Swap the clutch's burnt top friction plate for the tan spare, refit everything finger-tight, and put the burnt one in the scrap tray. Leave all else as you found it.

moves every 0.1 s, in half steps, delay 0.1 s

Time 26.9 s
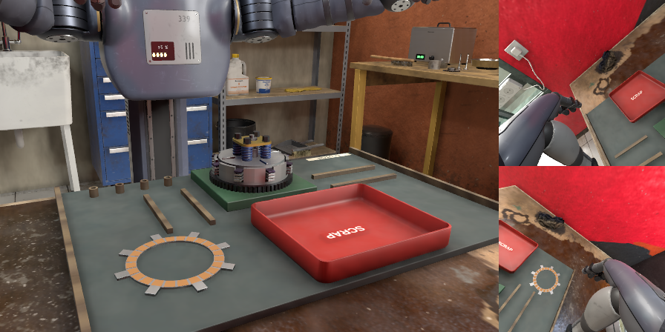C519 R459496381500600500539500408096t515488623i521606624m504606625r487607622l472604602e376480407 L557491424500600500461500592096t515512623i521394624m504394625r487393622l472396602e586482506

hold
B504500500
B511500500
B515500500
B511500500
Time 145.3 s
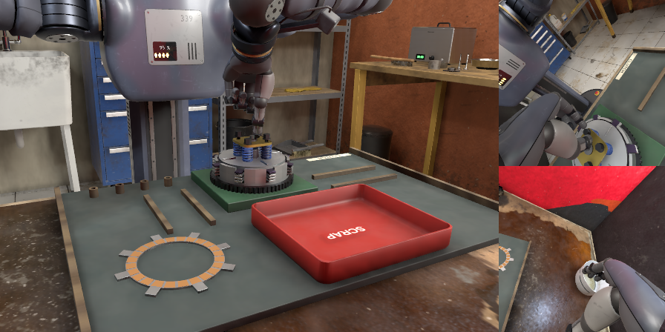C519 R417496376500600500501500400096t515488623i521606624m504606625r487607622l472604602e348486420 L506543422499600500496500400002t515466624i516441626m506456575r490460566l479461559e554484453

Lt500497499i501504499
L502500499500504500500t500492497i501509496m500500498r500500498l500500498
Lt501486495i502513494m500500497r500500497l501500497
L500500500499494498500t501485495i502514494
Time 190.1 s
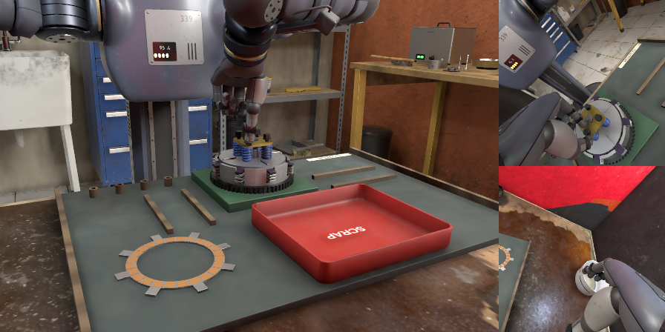C519 R417496376500600500501500400096t515488623i521606624m504606625r487607622l472604602e348487420 L502543411499600500504500400005t515468625i515438626m507456574r490460566l479461559e546488448

L504502500499540498500t500498499
Lt500492497i501508497m500500499r500500499
Lt501487495i502513495m500500497r500500497l500500497
Lt503484494i503515494
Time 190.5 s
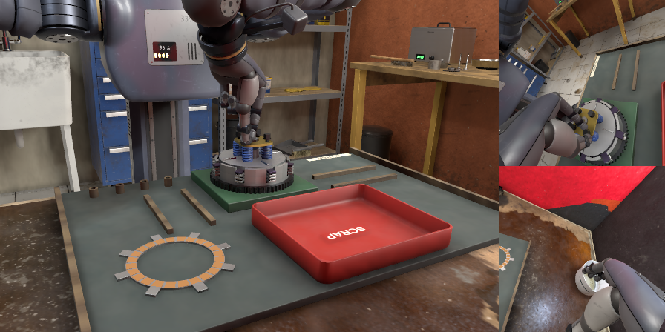C519 R417496376500600500501500400096t515488623i521606624m504606625r487607622l472604602e348487420 L502543411500600500466500406000t514465625i516444626m507456574r490460566l479461559e541485446

L502500499500476500500m500500497r500500497e505498502
L502500499500432500500t503485495m500500497r500500497l501499498
L502500499500400500500m500500497l501499498e544508520
L502500499500390500500m500500497r500500497l501499498
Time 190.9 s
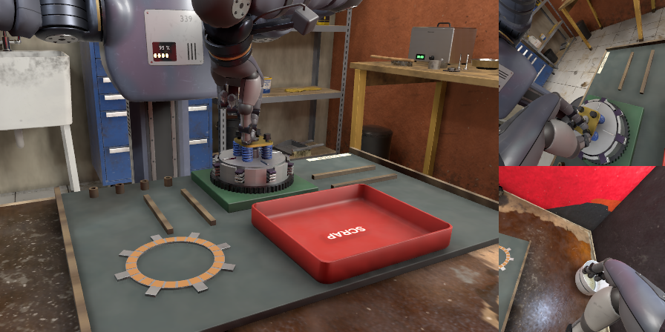C519 R416496376500600500501500400096t515488623i521606624m504606625r487607622l472604602e348487420 L502543411500600500489500401000t514464624i517444626m507456570r490460562l479460556e543485447

L502500499500388500500m500500497r500500497l500500498e571502541
L500500500499388503500
L502500499499390503500t505486495m500500497r500499497l500500498e581490561
L502500499499390503500
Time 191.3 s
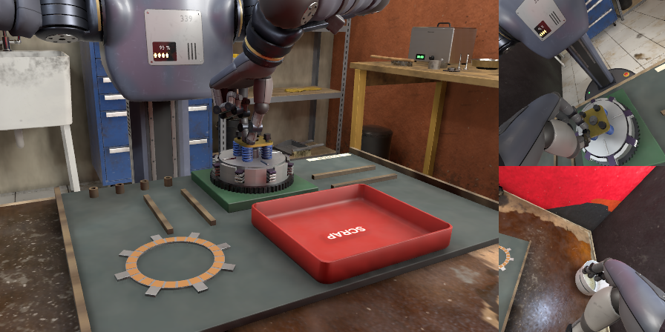C519 R416496376500600500501500400096t515488623i521606624m504606625r487607622l472604602e348487420 L502543411501600500566499425000t513463624i517444626m507456566r490460559l479460553e557486455

L502500499500388500500e571474574
L502500499500388500500m500499498r499499499l500499499
L502500499498394501500e541446568
L502500499499402503500
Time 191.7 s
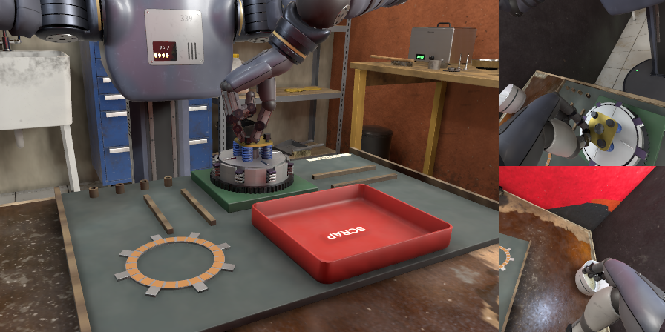C519 R417496376500600500501500400096t515488623i521606624m504606625r487607622l472604602e348487420 L502543411501600501599499488000t514463624i517444626m507456564r490459557l479460552e571480469

L500500500499410503500t504486495r500498499e492410540
L500500500498430501500
L498500501498450501500
L498500501500458500500
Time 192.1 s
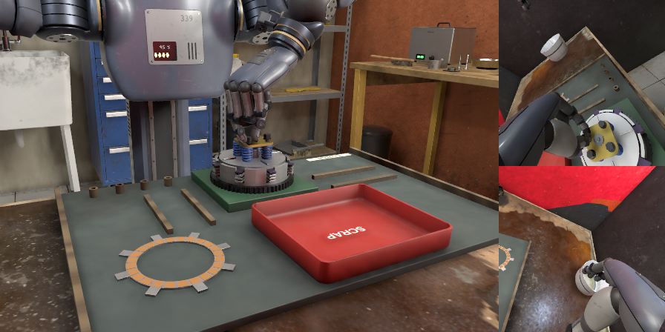C519 R417496376500600500501500400096t515488623i521606624m504606625r487607622l472604602e348486420 L502543411500600500580499560000t515463624i517444626m507455563r490457556l478459551e570463478

L498500501500460500500
L500500500500460500500t505485496e398406496
L501500502500466500500e416432498
L501500502502474499500e454468498
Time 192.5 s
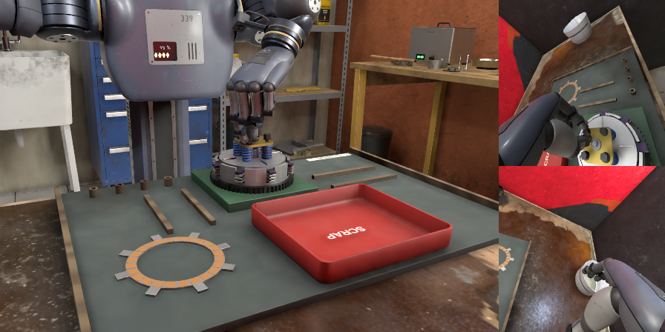C519 R417496376500600500501500400096t515488623i521606624m504606625r487607622l472604602e348487420 L502543411500600500558500581000t515464624i517444626m507455563r490457556l478459551e554444478

L501500502502478499500e482488498
L500500500500478500500e499500498
L498500501500478500500
L498500501500478500500
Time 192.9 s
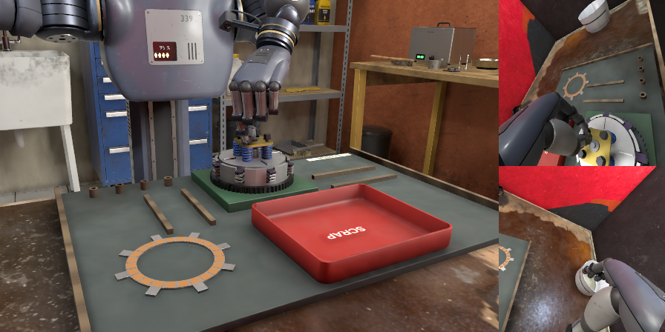C519 R417496376500600500501500400096t515488623i521606624m504606625r487607622l472604602e348487420 L503543411500600500543499590000t516463625i517444626m507455563r490457556l478459551e548439478

L499500498500478500500
L500500500500478500500
L498500501500478500500
L499500498500478500500
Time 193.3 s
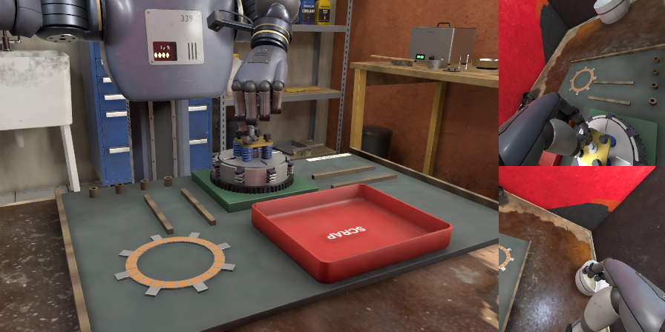C519 R417496376500600500501500400096t515488623i521606624m504606625r487607622l472604602e348487420 L503543411500600500527499596000t517463625i517444626m507455563r490457556l478459551e553443477

L500500500500462500500
L500500500500426500500
L499502498498400501500e469522452
L499500498498392501500e478548438
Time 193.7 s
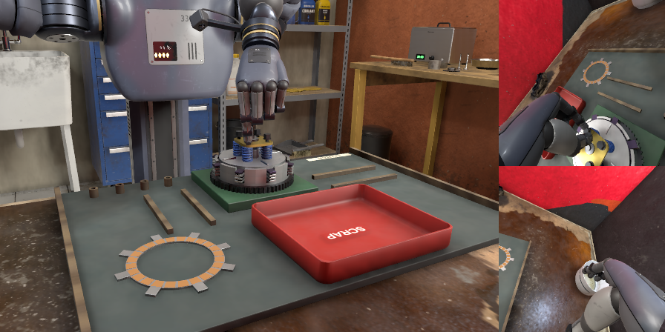C519 R417496376500600500501500400096t515488623i521606624m504606625r487607622l472604602e348487420 L503543411500600501493499600000t517464625i517444626m507455563r490457556l478459551e551444474

L499500498500390500500e487574428
L499502498502390499500e477576428
L499500498502390499500
L499500498500390500500
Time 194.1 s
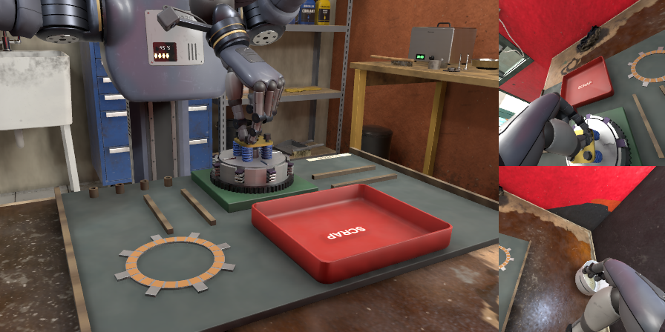C519 R417496376500600500501500400096t515488623i521606624m504606625r487607622l472604602e348487420 L503543411499600500422500562000t516464625i517445625m507455563r490457556l478459551e547458460

L501500497500390500500e441518463
L501500497500390500500e446514471
L501500497500432500500t502491497i500507497
L501498497500518500500t500499500i500501500
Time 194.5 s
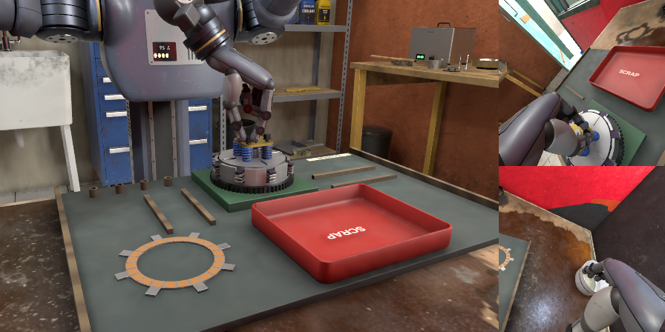C519 R416496376500600500501500400096t515488623i521606624m504606625r487607622l472604602e348487420 L502543411500600499401500484000t516464625i517445626m507455563r490457556l478459551e535462451

L503498497501584502500t500502500i500499500
L502496499501606502500t501503500i501498500e545470534
L500496500500610500500t500503500i500497500
L500496500500610500500t500503500i500496500
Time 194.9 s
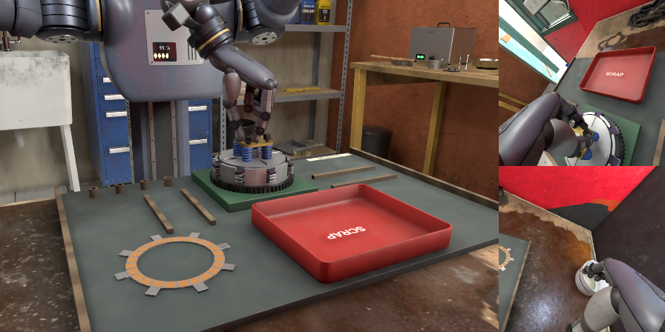C519 R417496376500600500501500400096t515488623i521606624m504606625r487607622l472604602e348487420 L503543411499600500404499527003t516467625i517443626m507455563r490457556l478459551e540459455

L500496500500608500500t500503500e578494554
L500498500500608500500t500501500m500501504r500502504l500501502
L501500502500608500500i499499500m500502507r500501503l500502505e584514562
L501500502500606500500t499499499m500501508r500502507l500501504
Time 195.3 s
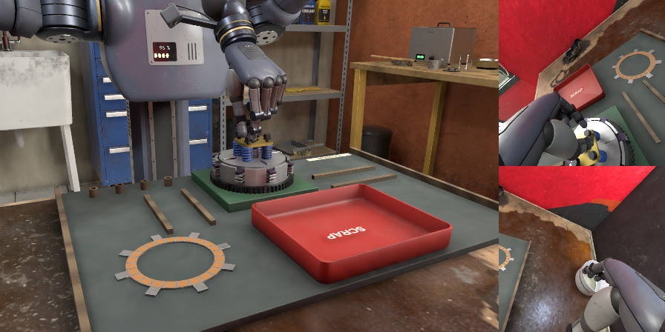C519 R417496376500600500501500400096t515488623i521606624m504606625r487607622l472604602e348487420 L502542410500600501455500590008t516470625i517439626m507455563r490457556l478459552e556458466

L500498500501598502500t499499499m500500504r500500504e557512555
L502500499501580502500m499499504r500500504l501500502e533500541
L501500497499564503500i499500500r500500502
L499500498501560502500r500500502l500500502
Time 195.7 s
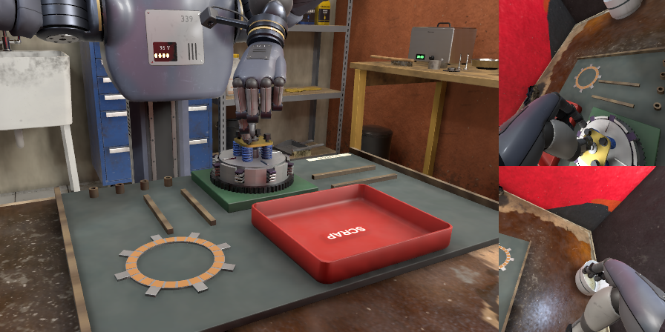C519 R417496376500600500501500400096t515488623i521606624m504606625r487607622l472604602e348487420 L502542411501600501526499596006t515469624i516438626m507456571r490458562l478460556e568460477

L501500497500560500500m500500502r500500502l500500502e526536507
L501500497498558501500r500500502e539572502
L500500500498558501500r500501501e540594498
L501500502500562500500r500501501e528602489
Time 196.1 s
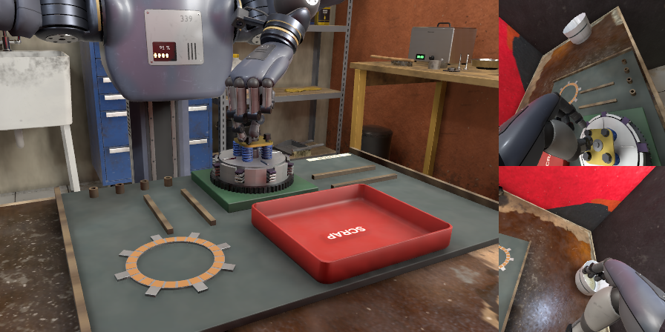C519 R416496376500600500501500400096t515488623i521606624m504606625r487607622l472604602e348487420 L502542410501600500561499579006t515469624i515438626m506456573r490459565l478460558e574468479

L501500502500574500500l501501501e512612476
L502500499500586500500e495610464
L502502499500596500500
L500502500500604500500
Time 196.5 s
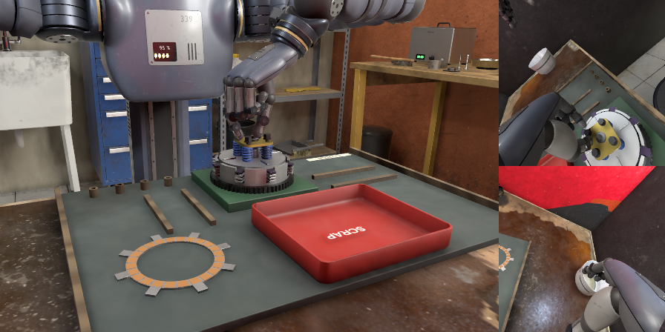C519 R417496376500600500501500400096t515488623i521606624m504606625r487607622l472604602e348487420 L502542411500600500595500530006t515469624i515438626m506456574r490460566l479461559e578492475

L498500501499608498500
L498500501499610498500e429504426
L500502500499610498500e423484433
L500502500499610498500
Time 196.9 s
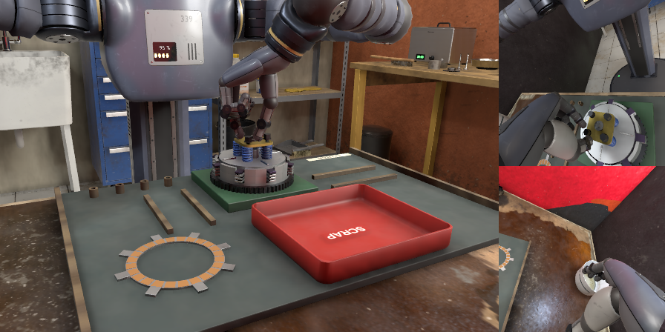C519 R417496376500600500501500400096t515488623i521606624m504606625r487607622l472604602e348486420 L502542411500600500592500461006t515469624i515438626m506456574r490460566l479461560e565498460

L500504500499610498500e420466447
L500504500499610496500i500502500e424444458
L502500499499610496500t500496500i501506500e429430471
L502502499499610498500i501506500e438444479
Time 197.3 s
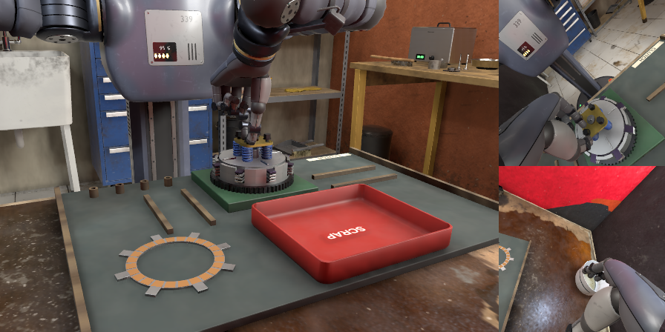C519 R417496376500600500501500400096t515488623i521606624m504606625r487607622l472604602e348487420 L502543411499600500523500403006t515469624i515439626m506456574r490460566l479461560e549491449

L502502499499580498500t500496500i501507499
L502500499499536498500t500496500i500501499
Lt500499500i501504499
L502500499500500500500t500494498i501509497m500500499r500500499l500500499
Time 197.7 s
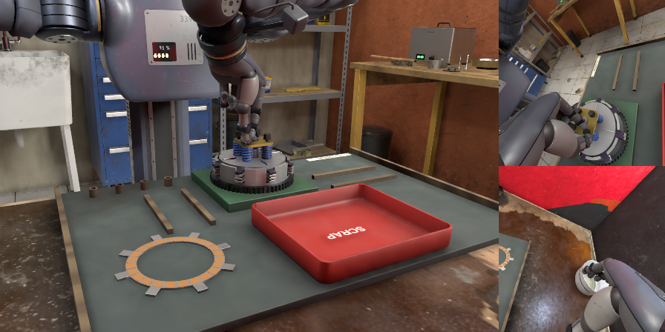C519 R416496376500600500501500400096t515488623i521606624m504606625r487607622l472604602e348487420 L502543411500600500467500406001t515465624i516443626m506456574r490460566l479461560e541484446

Lt501489496i502515495m500500497r500500497l500500497
L500502500500470500500t502486495i503516494l501500497
L500502500500426500500i503516494m500500497r500500497e525506510
L500500500498398501500m500500497r500500497l501499497
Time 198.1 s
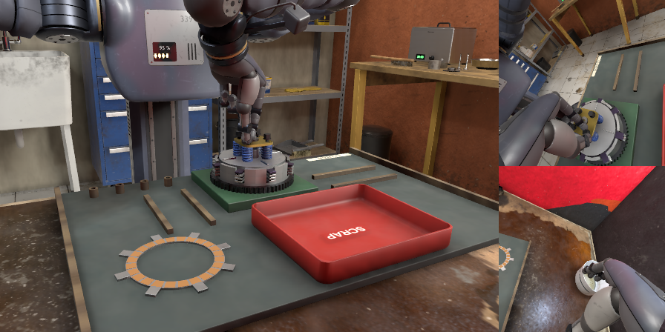C519 R416496376500600500501500400096t515488623i521606624m504606625r487607622l472604602e348487420 L502543411500600500475500403000t515464624i516444626m506456572r490460564l479461557e541485446

L500500500498392501500m500500497e560506529
L500500500501390502500m500500497r500500497
L499500498501390502500m500500497r500500497l500500498e574496549
L499500498498390501500
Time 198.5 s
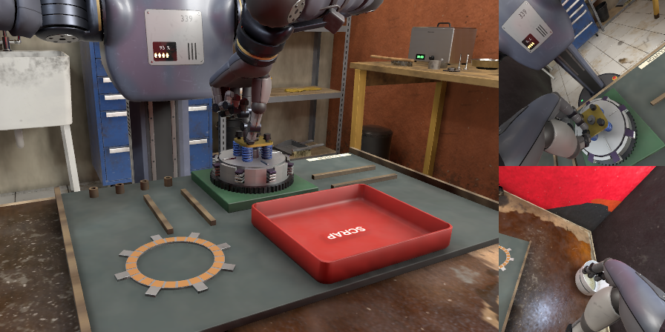C519 R417496376500600500501500400096t515488623i521606624m504606625r487607622l472604602e348487420 L502543411501600500551499414000t514464624i517444626m506456568r490460561l479460554e553486452

L502500499498390501500t504487495m500500497r500499497l500500498e577486567
L502500499499390503500e568474571
L501502497498390501500t504487496m500500497l500499499
L501500497498394501500e538448565
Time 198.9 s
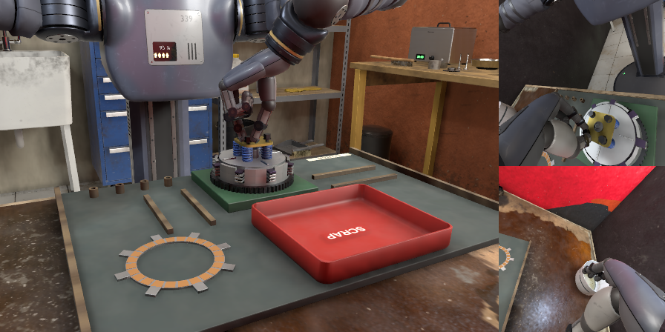C519 R417496376500600500501500400096t515488623i521606624m504606625r487607622l472604602e348487420 L502543411501600501598499480000t515464624i517444626m506456565r491459558l479460552e569482466

L502500499498402501500m500499498r499499499l500499499
L502502499498414501500e488410537
L502502499498434501500
L501500502498450501500
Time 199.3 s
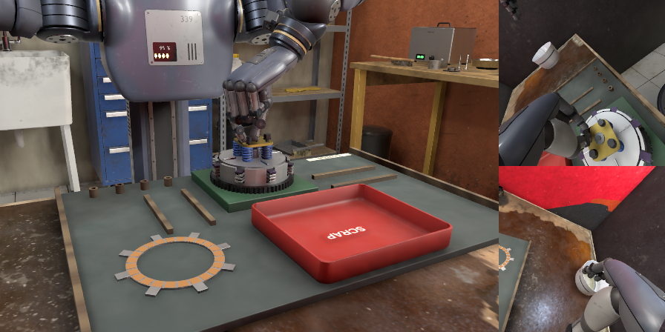C519 R417496376500600500501500400096t515488623i521606624m504606625r487607622l472604602e348487420 L502543410500600501586499552000t516464624i517445626m506455563r490458557l479459551e572467477

L500502500500456500500t502486495r500499499l500499500
L500502500500458500500
L501500502500460500500e393404496
L503500501502466499500e422440498
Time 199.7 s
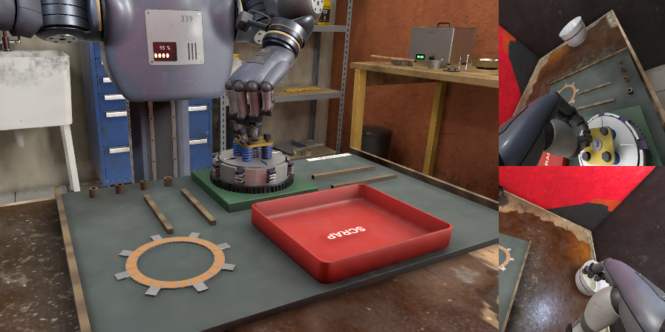C519 R417496376500600500501500400096t515488623i521606624m504606625r487607622l472604602e348487420 L502543410500600500562500578000t516465624i517445626m506455563r490458556l478458551e559447478

L503502501502474499500e465476498
L503502501500478500500e487492499
L503502501500478500500
L500500500500478500500
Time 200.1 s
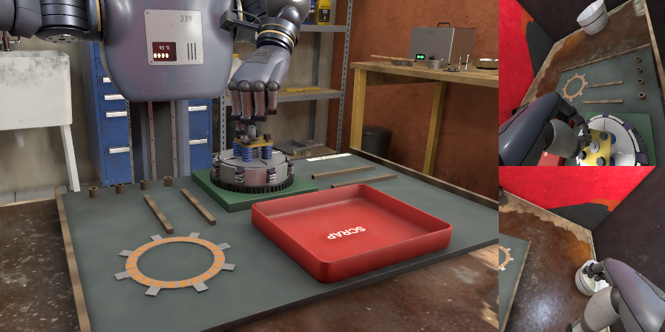C519 R417496376500600500501500400096t515488623i521606624m504606625r487607622l472604602e348487420 L502543411500600500545500590000t516464624i517445626m506455563r490457556l478458551e548439478

L502500499500478500500
L502502499500478500500
L501502502500478500500
L501500502500478500500
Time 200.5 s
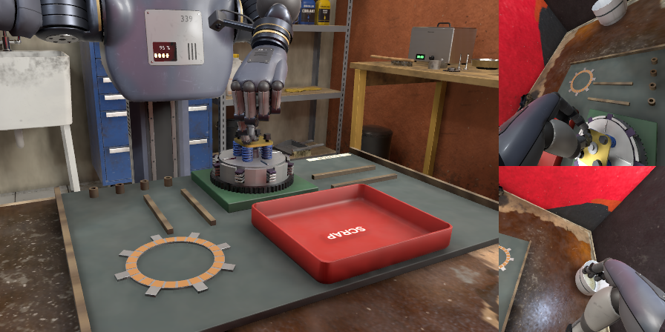C519 R417496376500600500501500400096t515488623i521606624m504606625r487607622l472604602e348487420 L502543410500600500529500596000t516464624i517445626m506455563r490457556l478458551e553443477

L500500500500476500500
L502502499500450500500e480500482
L502502499500414500500e466508462
L500500500500396500500i502514495e470528445
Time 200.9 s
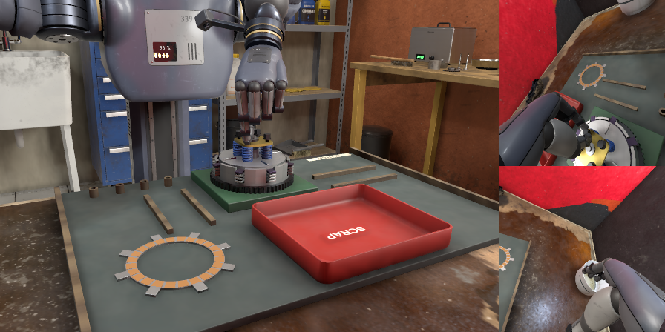C519 R417496376500600500501500400096t515488623i521606624m504606625r487607622l472604602e348487420 L502543410499600500504500600000t516464624i517445626m506455563r490457556l478458551e552444475

L500502500500392500500e481558432
L502502499502390499500e484580425
L502500499502390499500e467566431
L500502500502390499500
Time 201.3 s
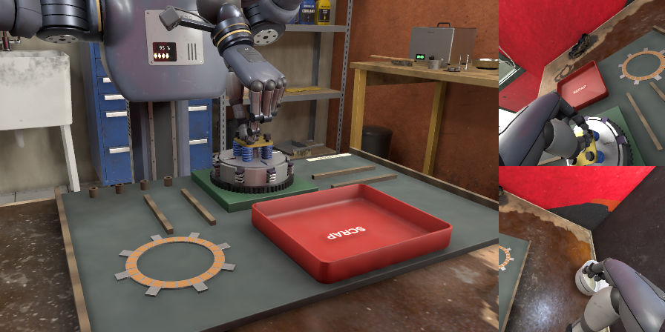C519 R417496376500600500501500400096t515488623i521606624m504606625r487607622l472604602e348487420 L503543411499600500430500572000t515465624i518446626m506455563r490457556l478458551e548455462

L498502501500390500500t504485495
L500502500500390500500e443516468
L500502500501396502500t504487496i500511496
L499500498501466502500t502494498i500504498e482502492
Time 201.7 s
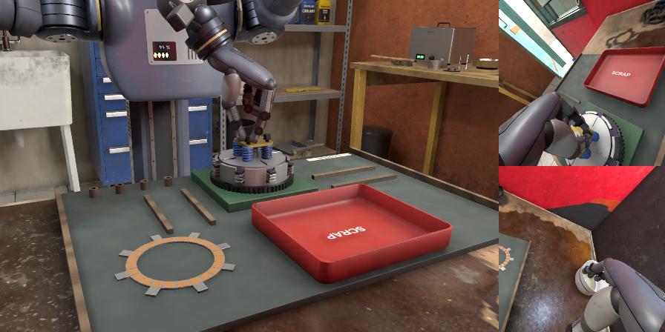C519 R416496376500600500501500400096t515488623i521606624m504606625r487607622l472604602e348487420 L503543411500600499400500507000t515465624i518446626m506455563r490457556l478458551e536462452

L499500498503552501500t499500500i500499500
L500498500500598500500t500502500i501499500
L500496500500608500500t500503500i501498500e551472538
L500494500500610500500t500504500i501497500
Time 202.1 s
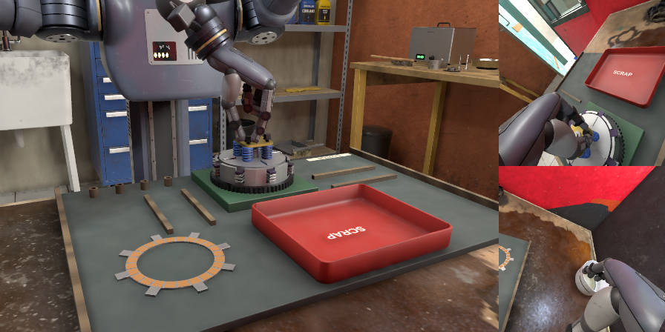C519 R416496376500600500501500400096t515488623i521606624m504606625r487607622l472604602e348487420 L503543411500600500401500515002t515466624i517443626m506455563r490457556l478458551e538460454

L500496500500610500500e573486551
L500496500500608500500i500496500m500500501r500500501l500500501
L500496500500608500500t500498500i498497500m500501505r500500503l501502503e587510559
L500498500501606502500t500498500m500502507r500501504l501503504
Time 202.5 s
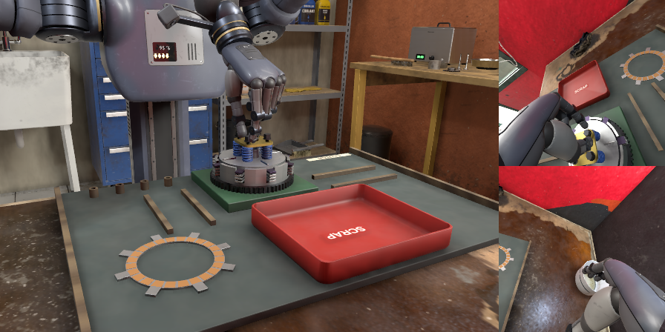C519 R416496376500600500501500400096t515488623i521606624m504606625r487607622l472604602e348487420 L502542411500600500445500583007t515470624i518440626m506455563r490457556l478458551e553457464

L500500500501604502500m500502508r500502507l500501504e572522560
L500502500501590502500m500502504r500501504l500501502e544506549
L500500500501572502500m500501503r500499503l500500502
L502498499500562500500i499500499m500500502r500500502e519504523
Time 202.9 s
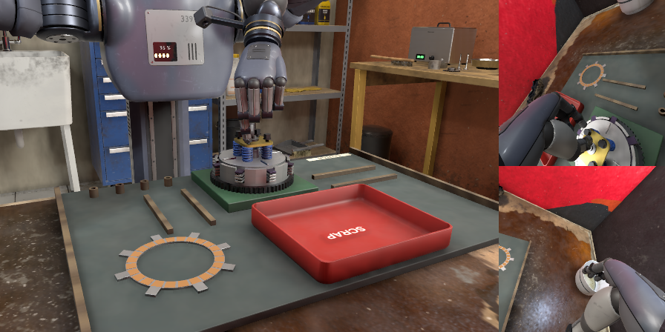C519 R417496376500600500501500400096t515488623i521606624m504606625r487607622l472604602e348487420 L502542411501600501518499598005t515468624i516438626m506457571r490459562l478460556e568460476

L501500497498560501500l501500502
L501498497499560503500i499500500m500499502e533550507
L502500499500558500500r500500502l500500502e542586499
L502500499500560500500r500500502l500500502e536598493
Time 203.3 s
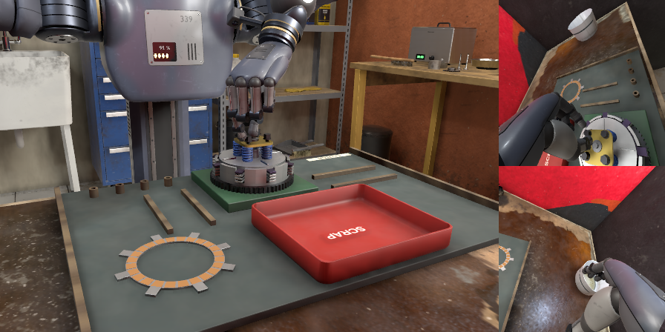C519 R416496376500600500501500400096t515488623i521606624m504606625r487607622l472604602e348487420 L502542411500600500561500580005t515468624i515438625m506457573r490459564l479461557e573465480

L500502500500566500500m500499501r500501501e525606486
L498502501500578500500e506616470
L500500500500590500500e486600458
L502500499500600500500
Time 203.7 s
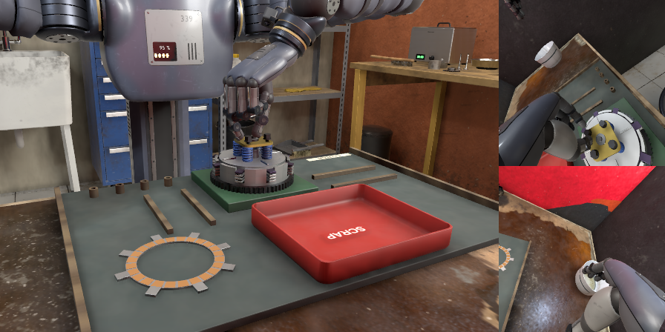C519 R417496376500600500501500400096t515488623i521606624m504606625r487607622l472604602e348487420 L502542411500600501592499540006t515468624i515438626m506457574r490460566l478461559e578488476

L500500500499606498500
L498502501499610498500
L498502501500610500500e428500429
L500502500500610500500e422482436
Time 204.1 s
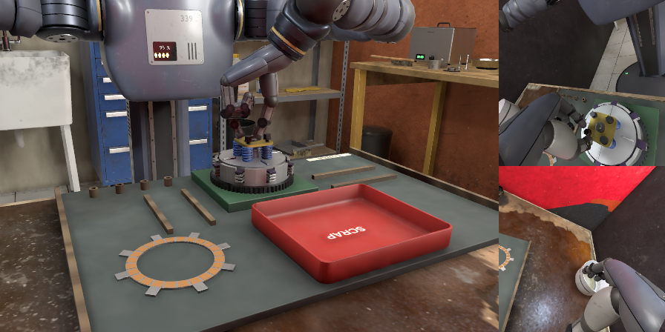C519 R417496376500600500501500400096t515488623i521606624m504606625r487607622l472604602e348487420 L502542411500600500593500463006t515468624i515438626m506456574r490460566l478461559e568499462

L500504500499610498500e420474443
L500504500499610496500e422454453
L502502499499610496500t500496500i501506500e423434461
L502502499499610496500e432436474
